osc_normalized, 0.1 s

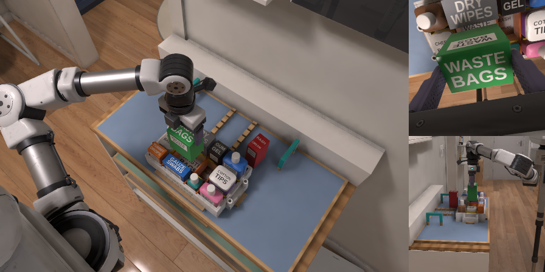R 598 67 220, 0 1 -100, 1 -100 -1, 82. Base. Camera 319 -255 908, 38 34 -86, 64 -77 -3

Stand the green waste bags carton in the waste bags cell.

[-0.003, -0.003, -0.065, 0.000, 0.000, 0.000, -0.42, 0.000, 0.000, 0.000]
